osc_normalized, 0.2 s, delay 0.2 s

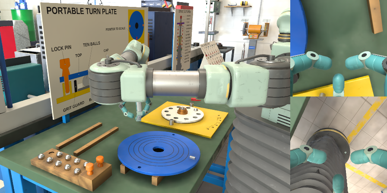R 342 -314 169, 0 0 -100, -83 -56 0, 40, tips 0 -28 133, 24 14 133, -24 13 133. L 452 340 61, 0 -1 -100, 76 65 -1, 23, tips 0 20 132, 17 -10 132, -17 -10 133. Base. Camera -299 743 424, 82 -48 -31, -50 -87 1

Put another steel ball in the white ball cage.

[0.000, 0.002, 0.001, 0.000, 0.000, 0.000, 0.44, 0.000, 0.000, 0.000, 0.000, 0.000, 0.000, 0.000, 0.000, 0.000, -0.029, 0.301, 0.005, 0.006, -0.005, 0.063, 0.68, 0.000, 0.000, 0.000, 0.000, 0.000, 0.000, 0.000, 0.000, 0.000, 0.000, 0.000, 0.000]
